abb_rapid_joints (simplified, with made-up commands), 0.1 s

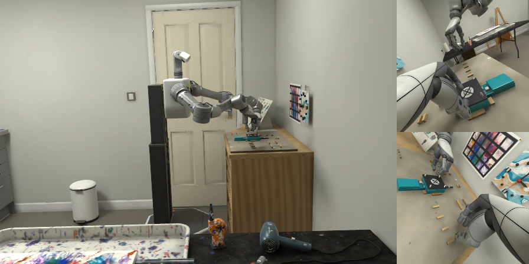R joints 33 70 -39 134 56 -62 31, 547 -247 1023, 0 0 -100, 81 59 0, 21, tips 16 32 134, 26 69 136, 7 69 136, -11 43 71. L joints 59 45 -60 94 113 -55 -39, 597 40 964, -21 -24 -95, -7 97 -23, 12, tips 16 -31 122, 18 -71 124, 7 -47 80, -11 -44 71. Torso joints 796. Base. Camera 313 -2492 1437, -5 98 -18, 100 4 -4
T_ROB_R: MoveAbsJ [32.8,70.1,-39.3,133.7,56.1,-62.3,31.3], v10, fine, tool0;
T_ROB_R: g_MoveTo 20.8;
T_ROB_R: Set_thumb [15.5,32.0,134.1];
T_ROB_R: Set_index [25.6,69.2,135.6];
T_ROB_R: Set_middle [7.0,68.8,135.6];
T_ROB_R: Set_ring [-10.7,43.3,71.4];
T_ROB_L: MoveAbsJ [59.3,44.6,-60.1,94.4,112.6,-54.6,-38.6], v10, fine, tool0;
T_ROB_L: g_MoveTo 12.1;
T_ROB_L: Set_thumb [16.4,-30.7,122.4];
T_ROB_L: Set_index [17.7,-71.0,123.8];
T_ROB_L: Set_middle [7.1,-46.8,79.9];
T_ROB_L: Set_ring [-10.6,-43.7,71.2];
Set_torso [795.6];
Set_base [0.0,0.0,0.0];

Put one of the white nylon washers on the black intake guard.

T_ROB_R: g_MoveTo 21.1;
T_ROB_R: Set_thumb [15.9,31.9,134.7];
T_ROB_R: Set_index [25.6,69.4,135.5];
T_ROB_R: Set_ring [-10.7,43.3,71.5];
T_ROB_L: MoveAbsJ [60.7,45.0,-59.8,93.7,111.7,-54.6,-36.5], v150, fine, tool0;
T_ROB_L: g_MoveTo 8.1;
T_ROB_L: Set_thumb [16.4,-32.7,122.4];
T_ROB_L: Set_index [17.7,-69.0,123.8];
T_ROB_L: Set_middle [6.1,-46.8,79.9];
T_ROB_L: Set_ring [-10.6,-42.7,71.1];
Set_base [-0.2,-0.2,0.0];
